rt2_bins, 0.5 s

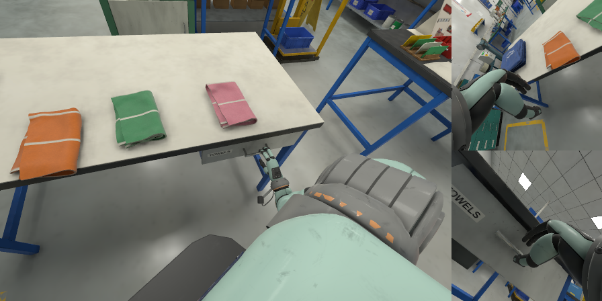R 279 -472 708, 80 -37 -47, 43 -20 88, 31, tips 13 18 105, 17 61 105, 3 61 105. L 430 239 1002, 0 0 -100, -100 0 0, 40, tips 13 -13 104, 18 -65 105, 3 -66 105. Base. Head -43 49. Camera 139 -54 1307, 34 -45 -83, -67 -73 12

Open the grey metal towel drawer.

0 142 121 120 128 128 128 158 128 128 128 128 128 128 128 128 128 128 128 128 128 128 128 129 128 128 128 128 128 128 128 128 128 128 128 128 128 128
